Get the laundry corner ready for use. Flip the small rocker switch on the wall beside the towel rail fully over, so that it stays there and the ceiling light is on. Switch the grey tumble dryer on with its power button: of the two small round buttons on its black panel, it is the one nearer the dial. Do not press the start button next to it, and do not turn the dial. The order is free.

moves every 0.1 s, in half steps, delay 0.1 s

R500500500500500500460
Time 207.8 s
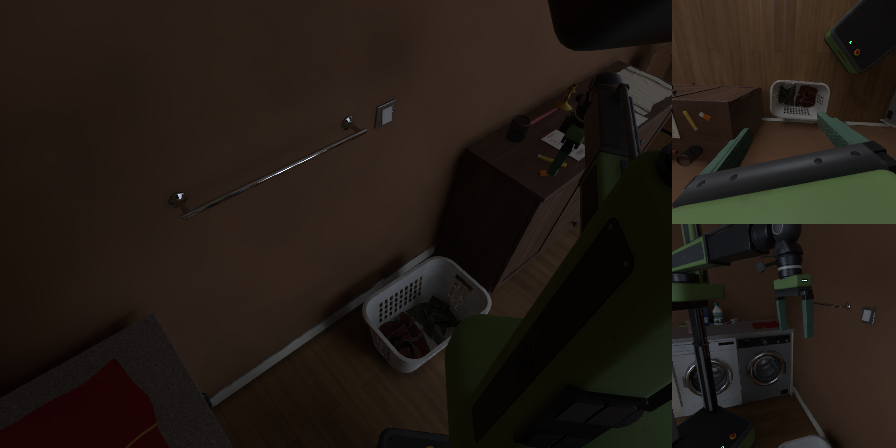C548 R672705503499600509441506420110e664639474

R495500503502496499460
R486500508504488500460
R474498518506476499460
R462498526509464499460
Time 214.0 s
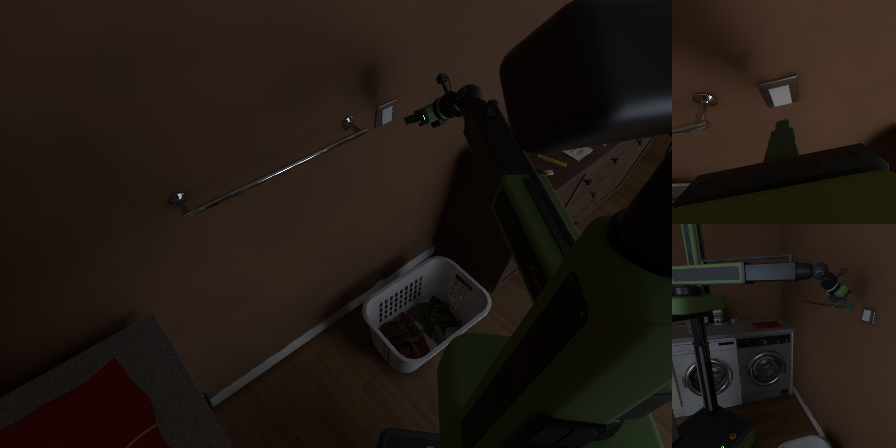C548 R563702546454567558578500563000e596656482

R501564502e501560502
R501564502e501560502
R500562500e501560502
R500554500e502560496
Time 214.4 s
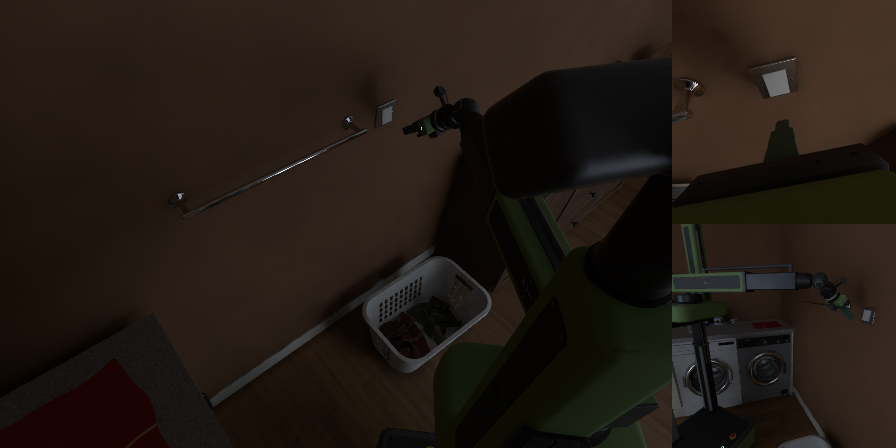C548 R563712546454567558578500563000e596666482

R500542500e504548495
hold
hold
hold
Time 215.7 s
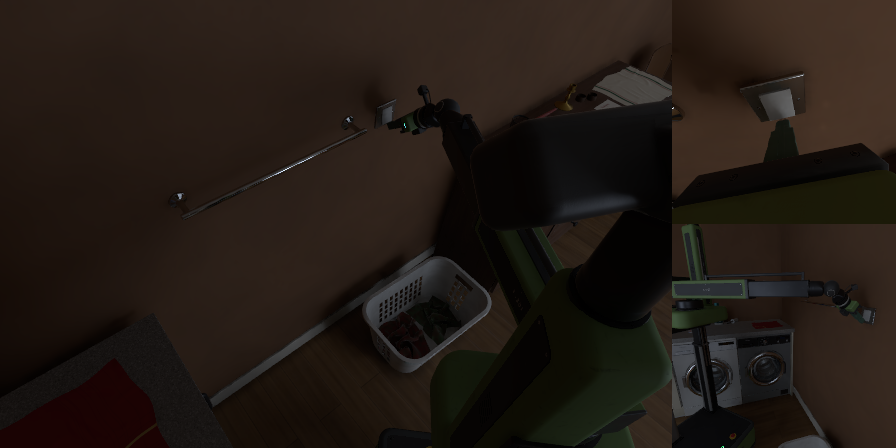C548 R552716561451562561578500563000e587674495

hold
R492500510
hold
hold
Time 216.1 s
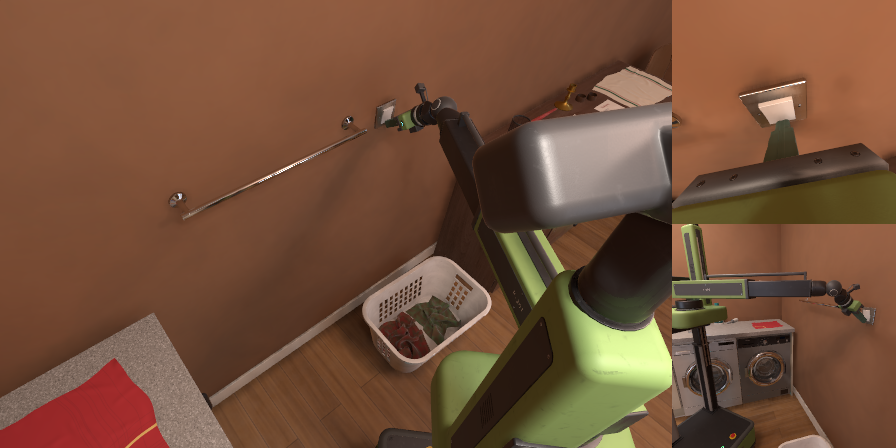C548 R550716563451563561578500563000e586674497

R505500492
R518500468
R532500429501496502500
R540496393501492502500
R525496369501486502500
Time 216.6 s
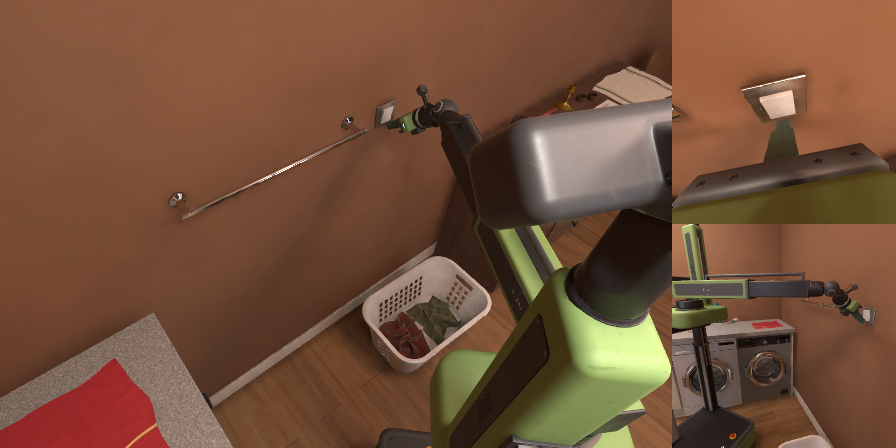C548 R552716559451562561578500563000e588674493

R502498362501480502500
R474498361501474502500
R453498362501472502500
R434498367501470502500
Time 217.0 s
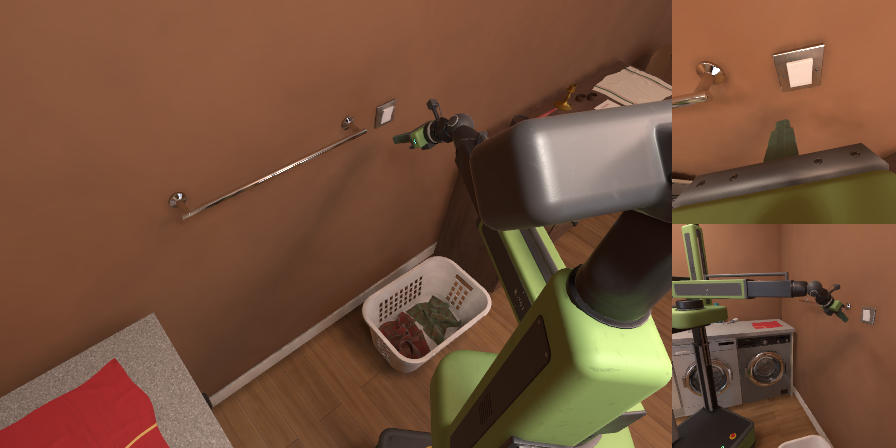C548 R554715537445561557572500570000e594674474

R422498372501468502500
R411498378501466502500
R406498382501466502500
R402496386499466503500
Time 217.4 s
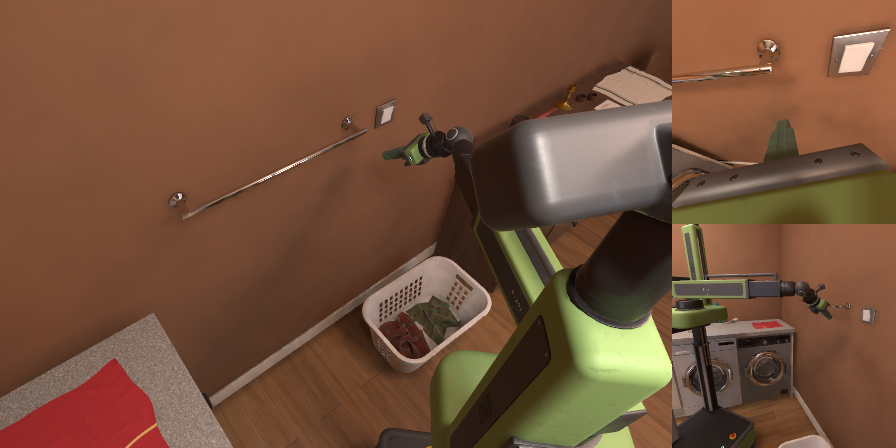C548 R543715516436561547559500581000e589674460

R400496387499466503500
R400496390499466503500
R398496391501466502500
R396496392499466503500
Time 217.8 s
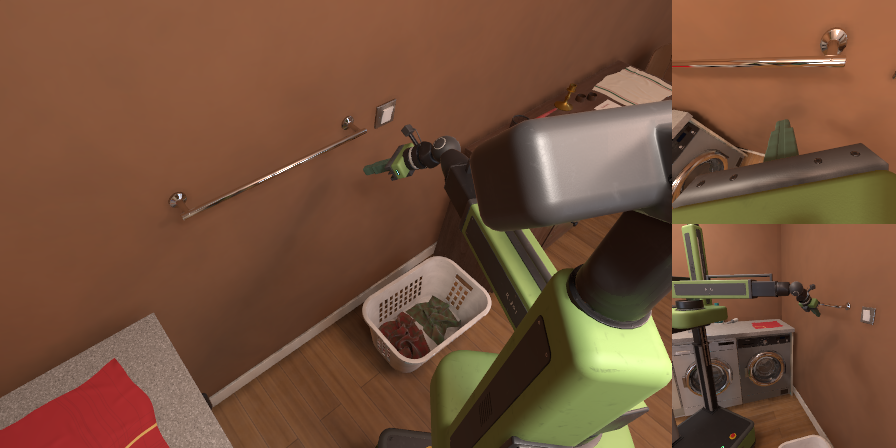C548 R527714498428560534543500590000e581674450

R395496393499466503500
R396496395499466503500
R396494395500466504500
R396494395500466504500
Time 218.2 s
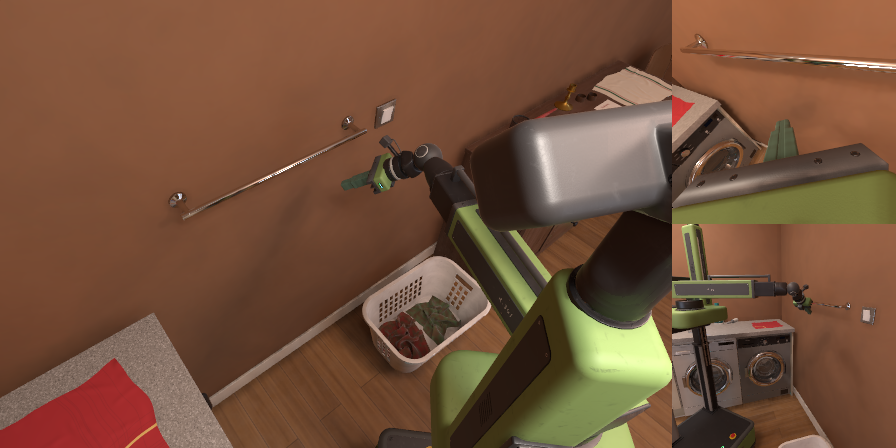C548 R510714480422559520525500597000e570674443

R396494395499466503500
R396496395499466503500
R396496395499466503500
R396496395499466503500
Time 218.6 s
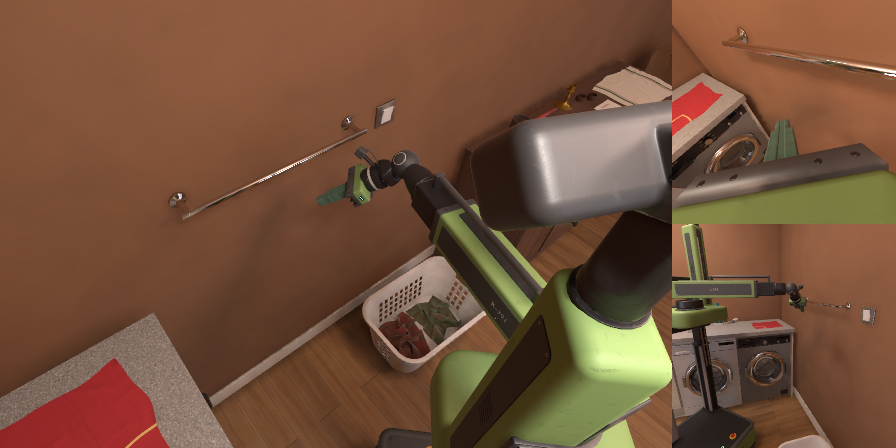C548 R493713463419558505507500600000e557674437

R398494396499466503500
R398494396499468503500
R398494396499468503500
R397494397499466503500
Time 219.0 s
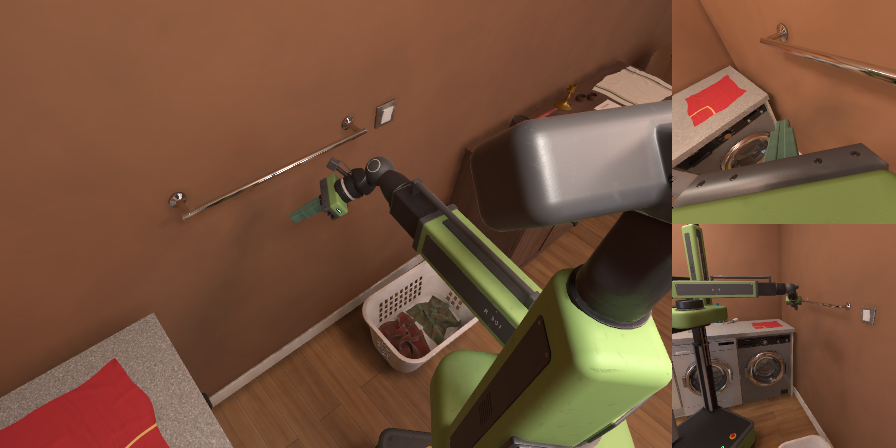C548 R476712446419557490488500599000e543674431

R397494397499466503500
R397494397499466503500
R398494398499468503500
R398494398498468504500
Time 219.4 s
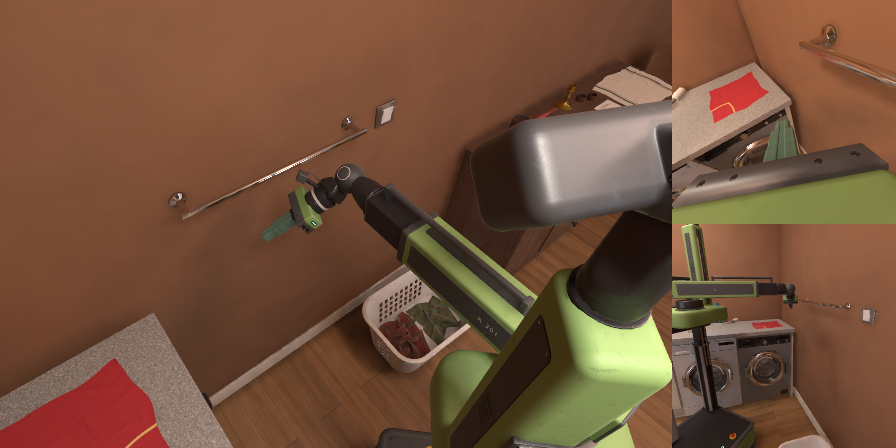C548 R459712429421556475469500595000e527674426

R398494398498470504500
R397494401499470503500
R395496402498472501500
R394496403498474501500
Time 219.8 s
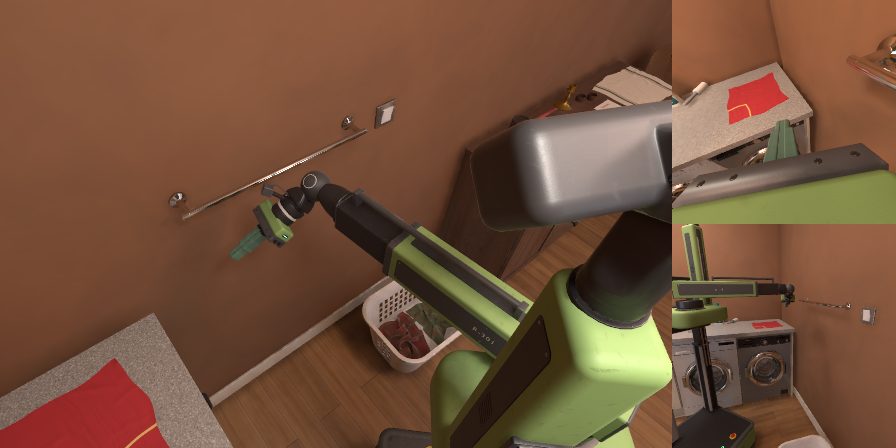C548 R442711412426555461453500588000e509674421

R396496407498476501500
R405496418499480503500
R418496431499484503500
R438496449
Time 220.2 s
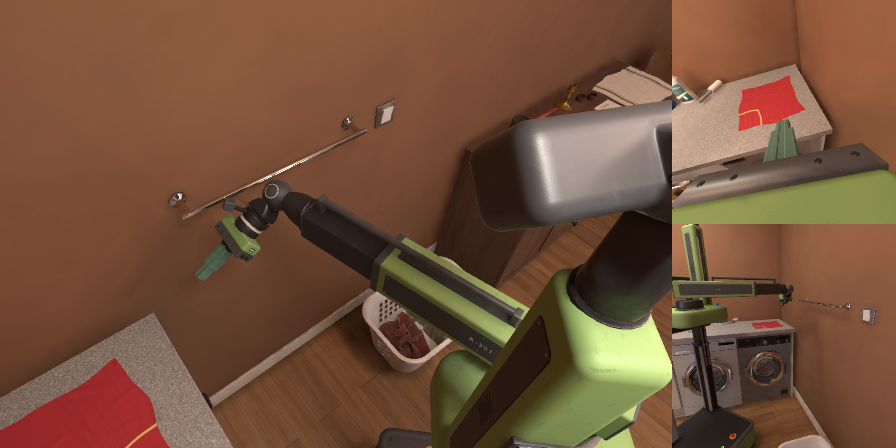C548 R425711397432555451441500581000e490674415

R457496465498494501500
R476498480
hold
hold
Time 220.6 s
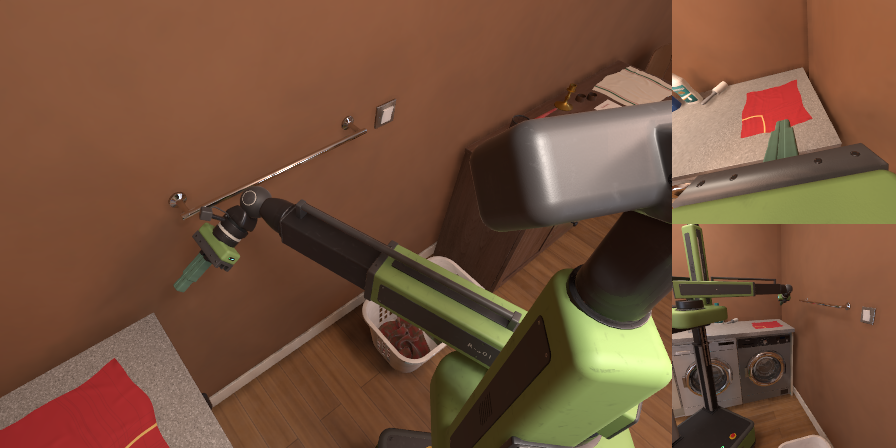C548 R416710390434554447438500578000e481674411

hold
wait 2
R500506500e500508500
R500516500e500516500
R500526500e500528500
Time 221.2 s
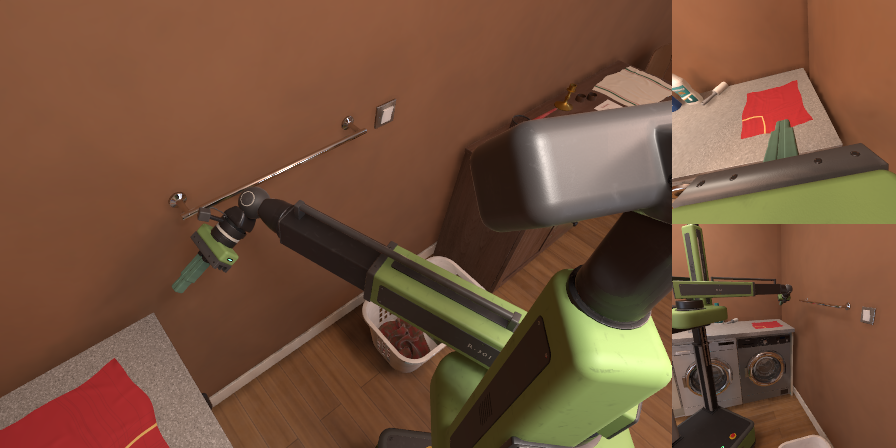C548 R416711389434554447437500578000e480674411

R500536500e500536500
R501546502e500546500
R501554502e498552501
R501564502e497556499
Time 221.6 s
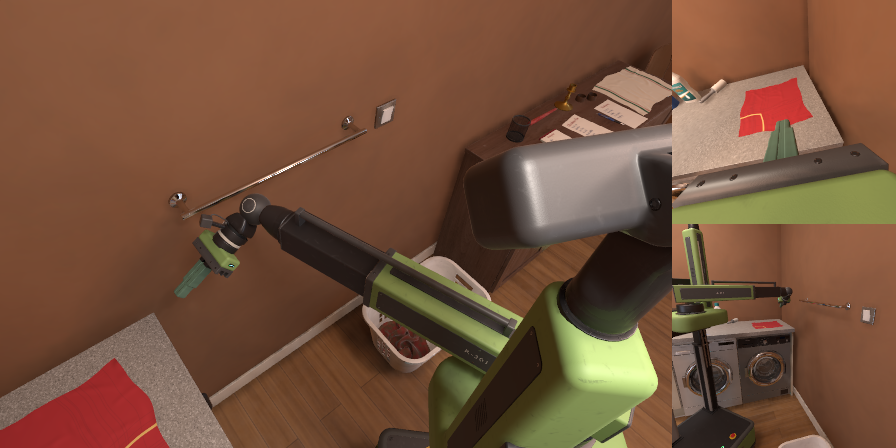C548 R416717389434554447437500578000e480680411

R500572500e496558498
R500570500e496560498
R500568500e496560498
R500566500e497560499
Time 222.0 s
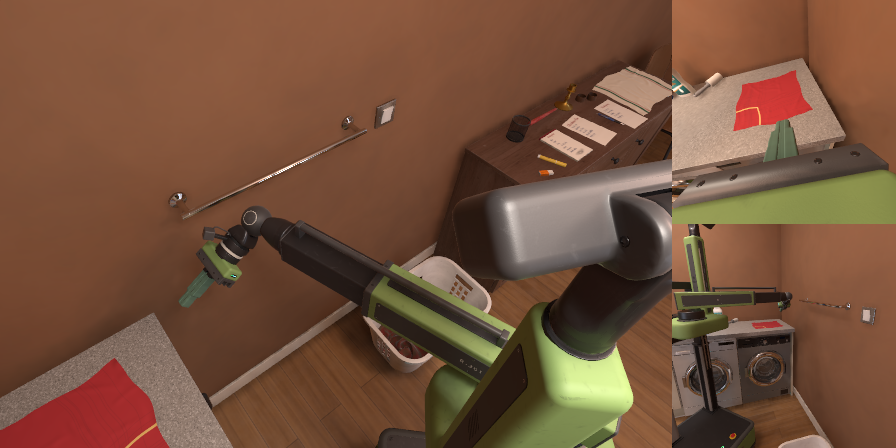C548 R416727389435555448437500578000e480689410

R500564500e497560499
R500564500e498560501
R500564500e498560501
R500564500e498560501
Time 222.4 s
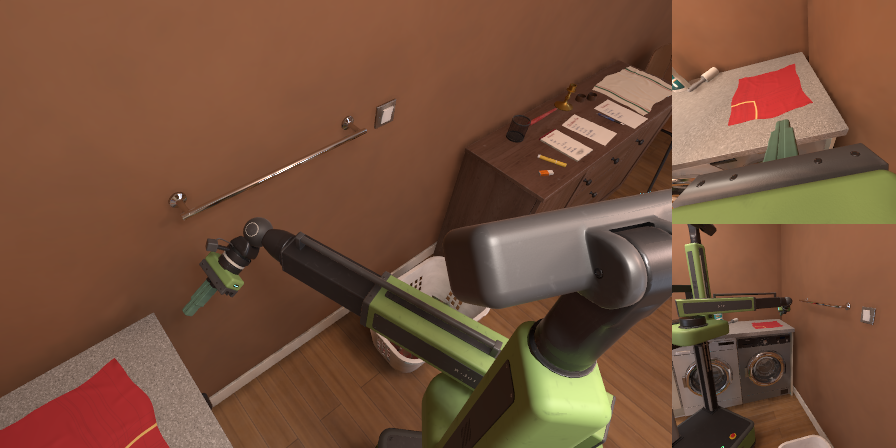C548 R416737389435555448437500578000e480699410

R500564500e498560501
R500564500e498560501
R500564500e498560501
R501566502e498560501
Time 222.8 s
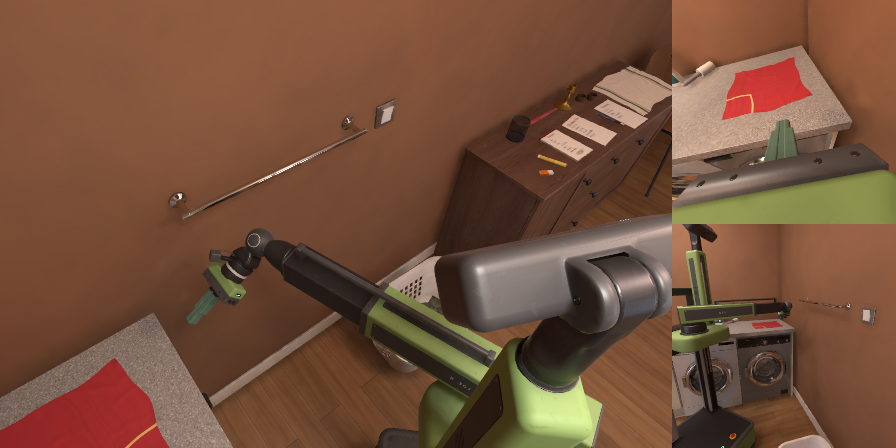C548 R416747389435555448437500578000e480709410

R501566502e498560501
R501566502e498560501
R500564500e497560499
R500564500e497560499
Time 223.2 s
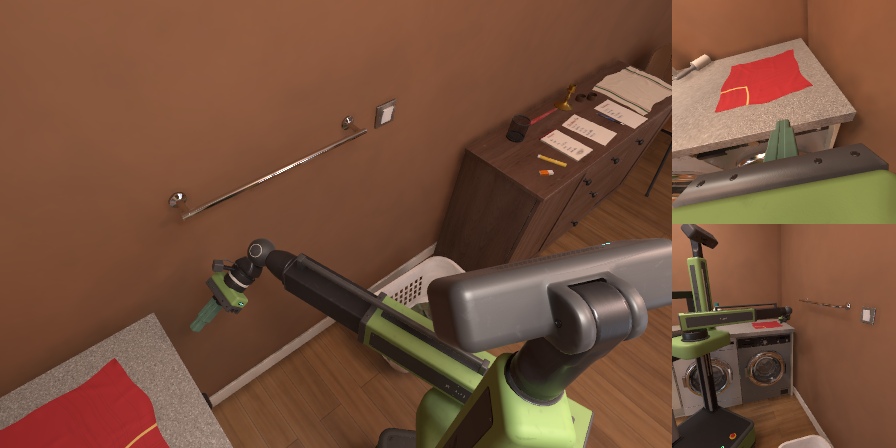C548 R416758389435555448437500578000e480719410

R500564500e498560501
R500566500e497560499
R500564500e498560501
R500564500e498560501
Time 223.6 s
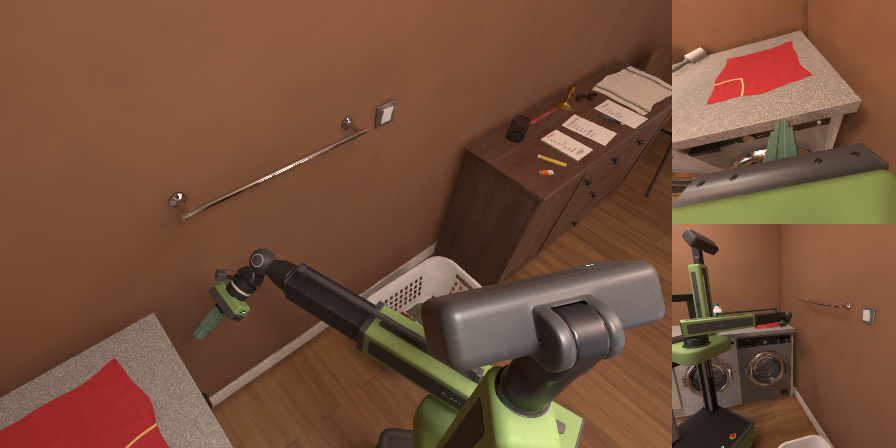C548 R416768389435555448437500578000e480729410

R498564501e498560501
R498564501e498560501
R500564500e498560501
R500564500e500560500
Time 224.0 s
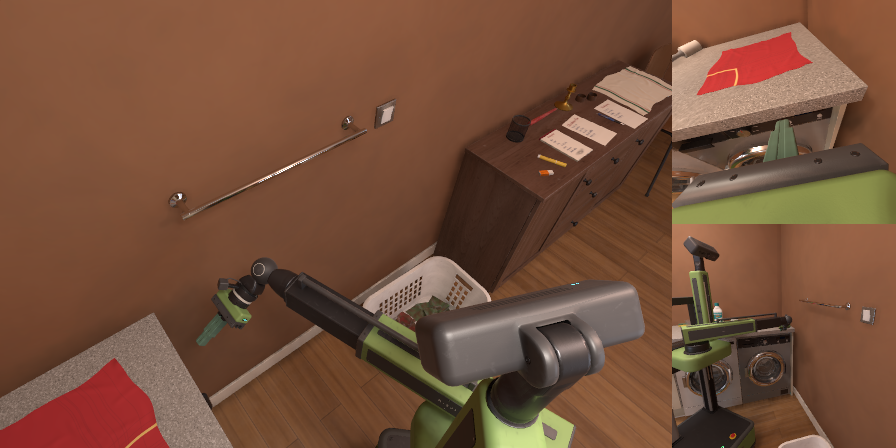C548 R415777389435555448437500578000e480739410

R500564500e500560500
R501560502e501560502
R501554502e504560502
R501544502e504550502
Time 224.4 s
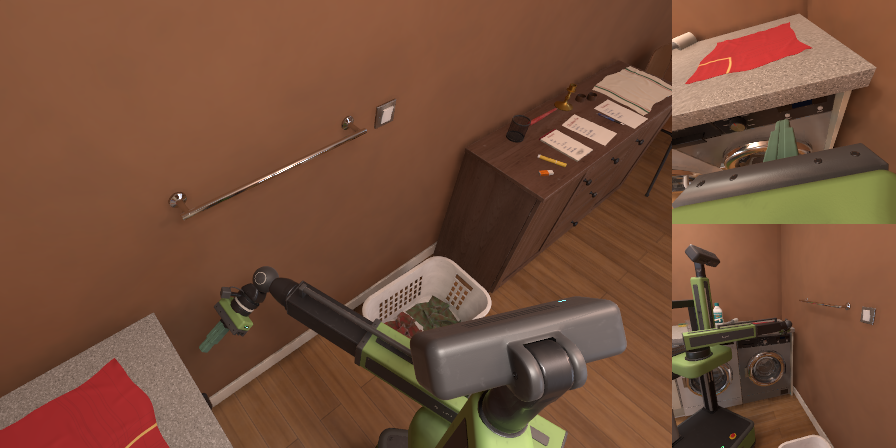C548 R415787389435555448437500578000e480749410

R500534500e501538502
R500520500e500522500
R500510500
hold
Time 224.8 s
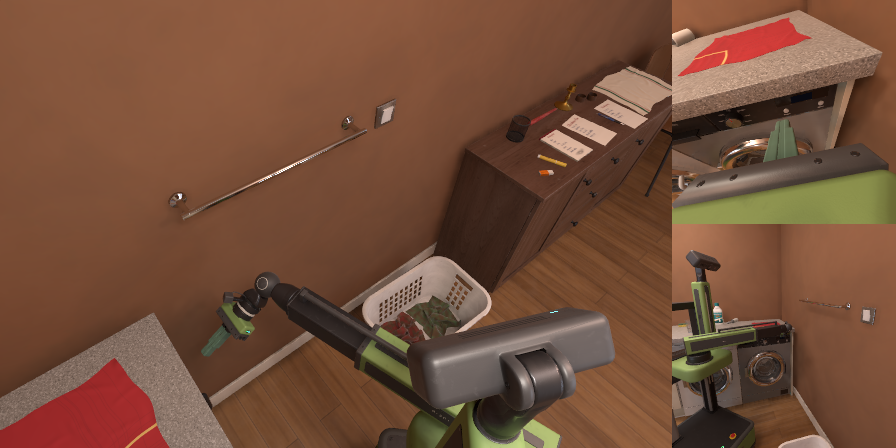C548 R415793389434554447437500578000e480756411

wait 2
R500506500
R500516500e500518500
R500534500e500534500
R500552500e499546498
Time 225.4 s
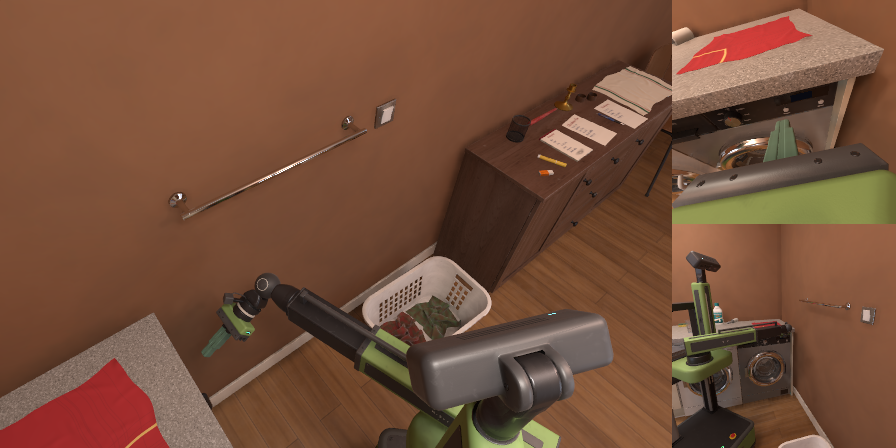C548 R415794389434554447437500578000e480758411

R500568500e496556498
R500572500e496560498
R500570500e497560499
R500566500e500560500
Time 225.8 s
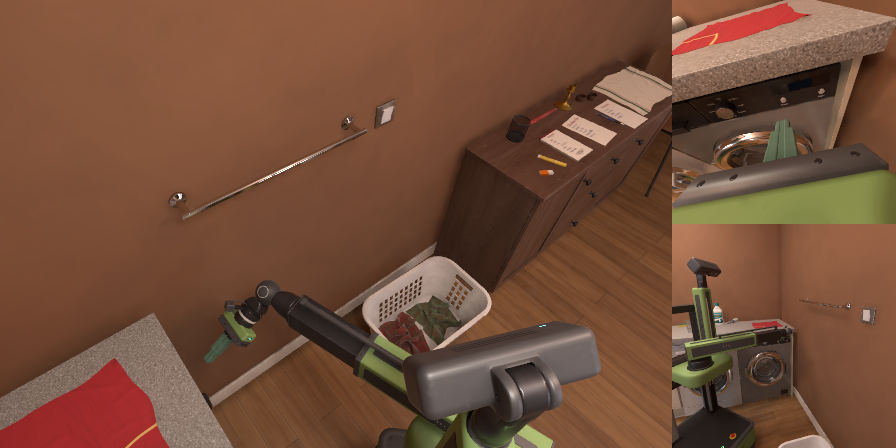C548 R415804389435555448437500578000e480766410

R500564500e500560500
R500564500e500560500
R500560500e501560502
R501550502e504558502
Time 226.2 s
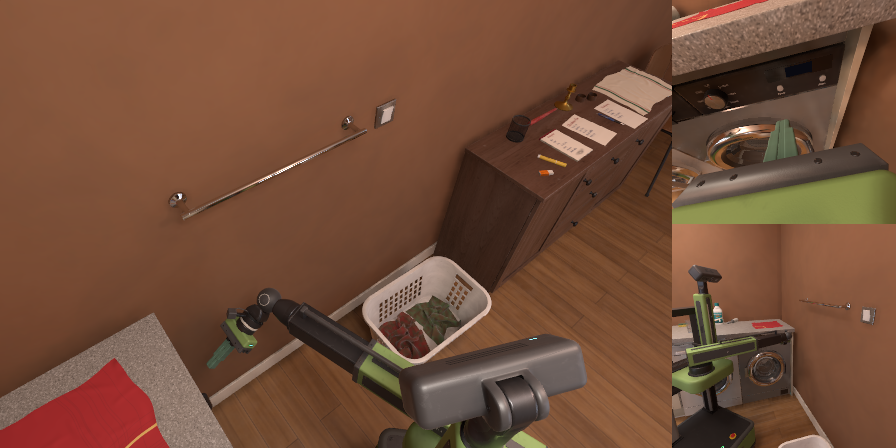C548 R415814389435555448437500578000e480776410

R501532502e504540502
hold
hold
hold
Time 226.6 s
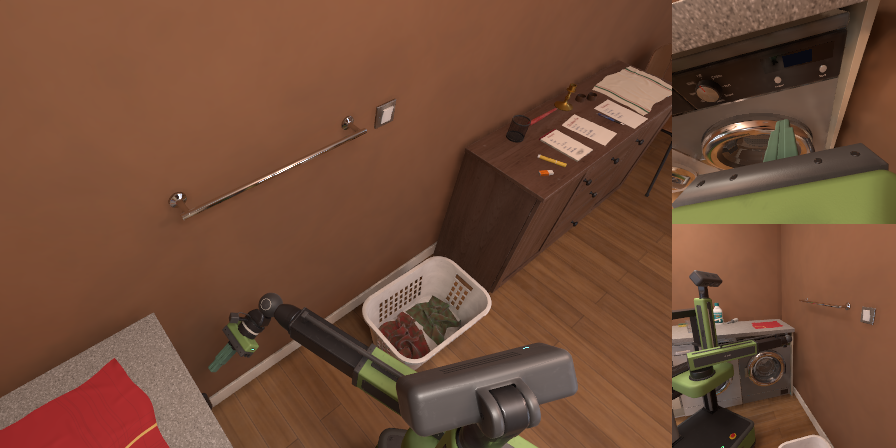C548 R416819389434554447437500578000e480783411

R482500485
R463500471
R442500456
R432500450
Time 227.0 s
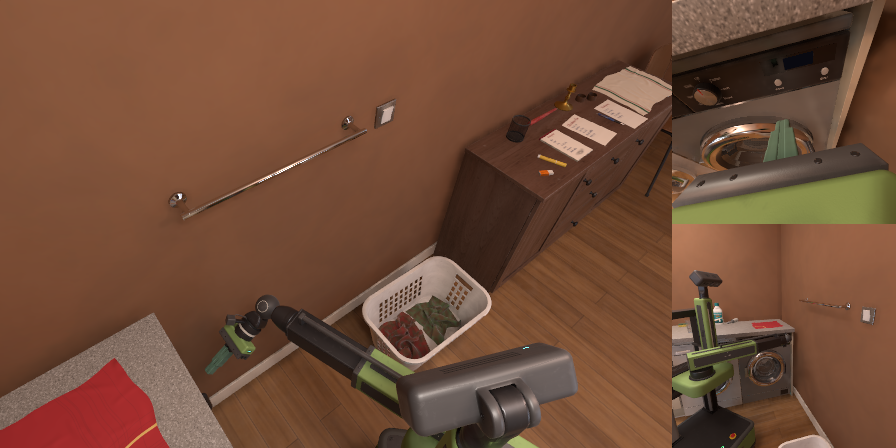C548 R412820387434554447437500578000e478783409

R427500446
R426500445
R430498447
R438498453
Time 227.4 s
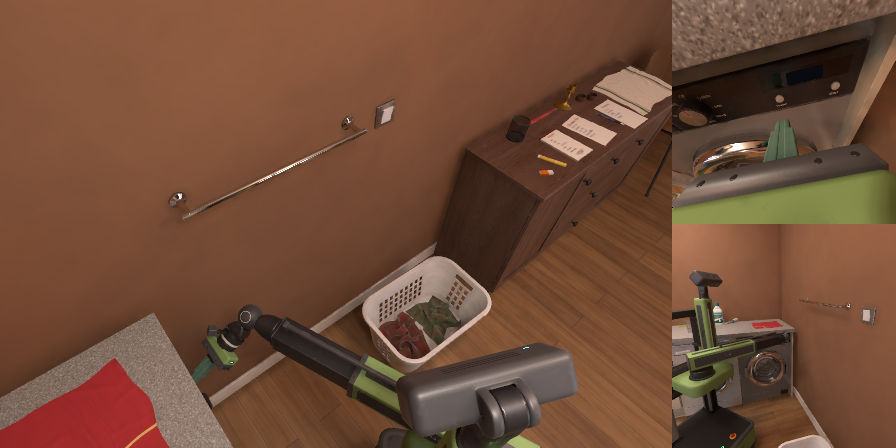C548 R400820378434554447437500578000e468783402

R453498461
R464498473
R476498480
R483500487
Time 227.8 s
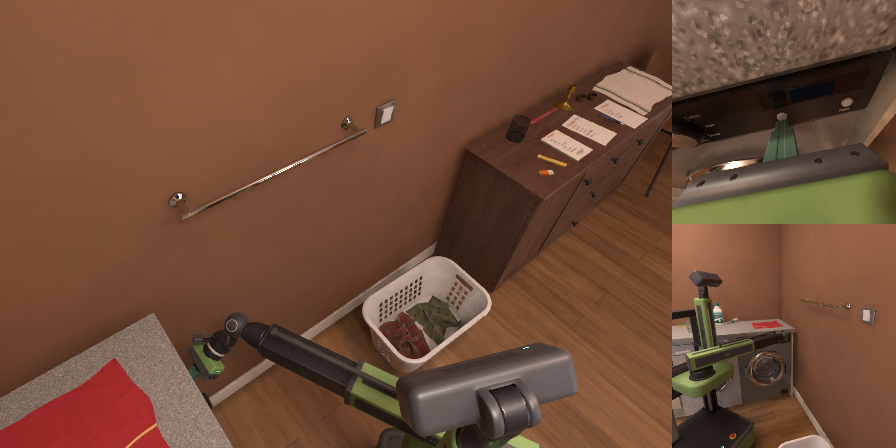C548 R392820372434554447437500578000e459783397

R499500498
R510500508
R523500519
R534498528
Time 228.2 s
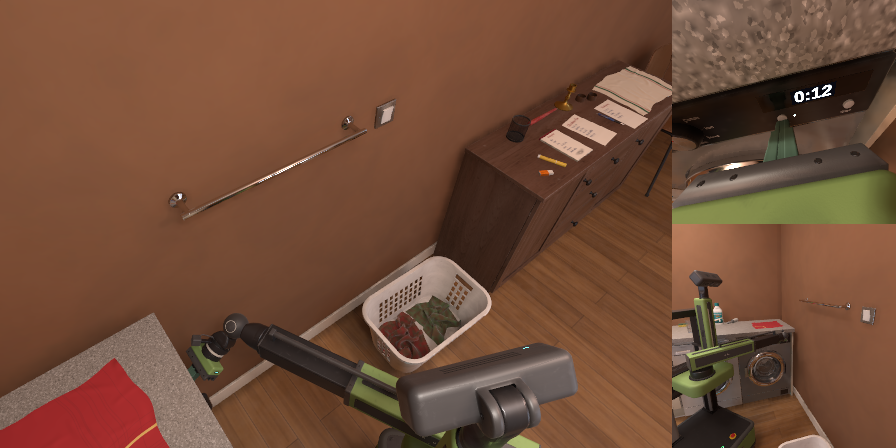C548 R393820372434554447437500578000e459783396

R528500523
R517500513
hold
hold
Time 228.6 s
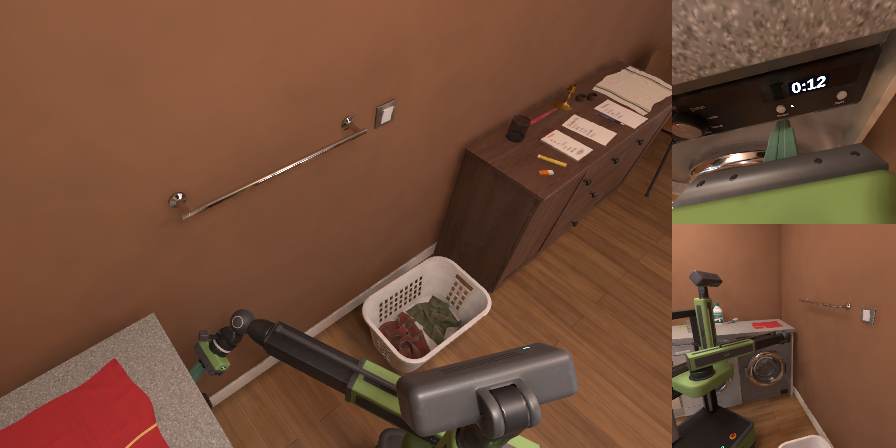C548 R397819375434554447437500578000e463783399

hold
hold
R517500516500500500540
R535500530500500500540
R555500544500500500540
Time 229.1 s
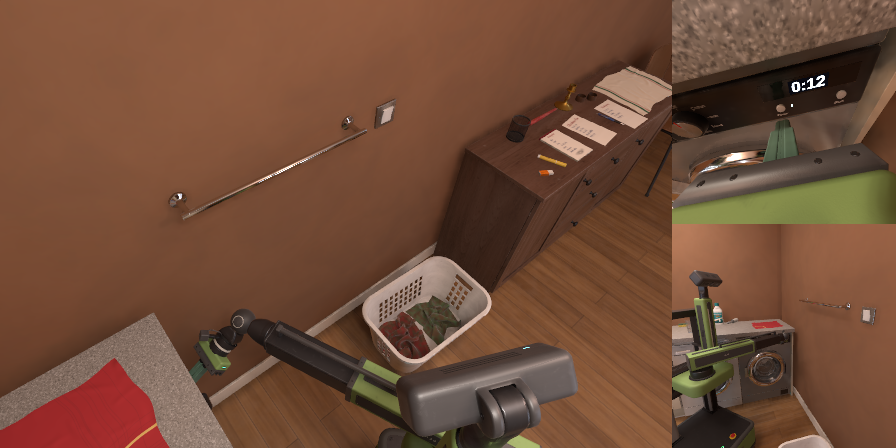C548 R397820376434554447437500578005e463783399

R565500552500500500540
R567500552500500500540
R564500550500500500540
R551500541500500500540
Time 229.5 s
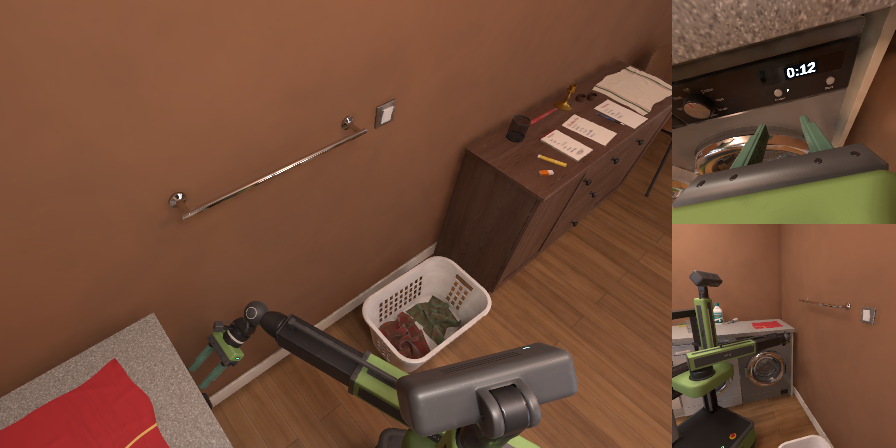C548 R407820384434554447438500578062e472783406

R537500529500500500533
R520500518
R510500508
R504500502
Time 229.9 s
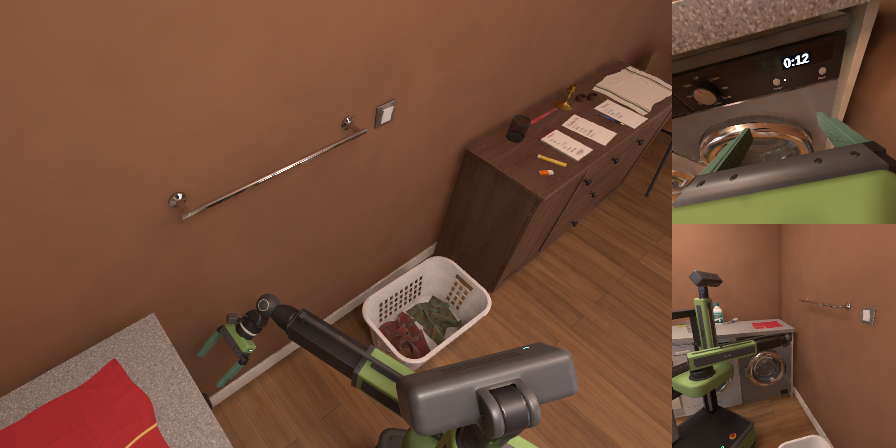C548 R414819389434554448438500578110e479783410

hold
hold
hold
hold
